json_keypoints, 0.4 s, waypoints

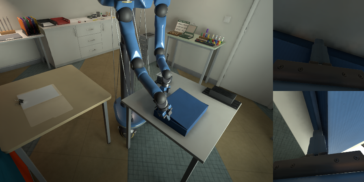R 635 -294 77, 20 35 -91, -3 93 35, 0. L 472 -124 49, 19 -21 -96, -3 97 -22, 0. Base. Camera 965 -985 856, -55 58 -60, 70 71 5
{"right": {"points": [610.6, -336.7, 186.6, 635.1, -303.8, 73.4, 634.6, -285.1, 80.4]}, "left": {"points": [449.4, -98.7, 164.2, 471.7, -114.6, 46.9, 472.2, -134.1, 51.4]}, "base": [0.0, 0.0, 0.000]}

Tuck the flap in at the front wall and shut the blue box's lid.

{"right": {"points": [610.0, -334.0, 171.2, 634.7, -303.2, 57.5, 634.2, -284.3, 64.3]}, "left": {"points": [463.7, -102.3, 190.3, 511.9, -115.7, 80.8, 512.5, -135.2, 85.2]}, "base": [0.2, 0.2, 0.001]}
